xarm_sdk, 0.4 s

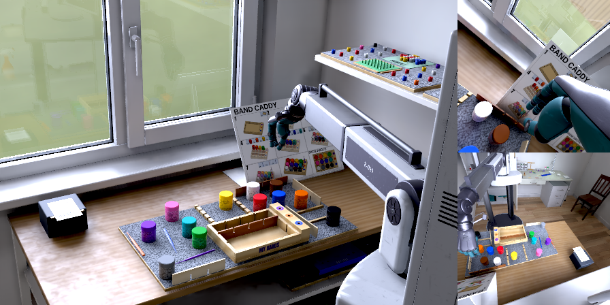R 794 -401 198, 1 0 -100, 97 -24 1, 13, tips 15 33 121, 23 62 122, 7 62 122, -9 31 78, -18 32 70. Base. Camera -386 1012 1000, 64 -65 -41, -70 -71 3
arm.set_servo_cartesian([794.5, -401.2, 197.7, 179.7, -0.4, 75.9])
arm.set_gripper_position(122)
arm.move_thumb(15.0, 33.3, 121.4)
arm.move_index(23.5, 61.6, 122.5)
arm.move_middle(6.5, 61.7, 122.5)
arm.move_ring(-8.7, 31.3, 78.3)
arm.move_little(-18.2, 32.3, 70.0)
base.move(0.0, 0.0, 0.0)

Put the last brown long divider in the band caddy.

arm.set_servo_cartesian([749.4, -379.1, 192.7, 179.8, -0.4, 75.9])
arm.set_gripper_position(123)
arm.move_thumb(15.1, 32.5, 121.4)
arm.move_index(23.3, 61.9, 123.3)
arm.move_middle(6.6, 62.0, 122.4)
arm.move_ring(-9.1, 31.5, 77.1)
arm.move_little(-17.8, 32.5, 70.4)
base.move(0.1, 0.1, 0.0)
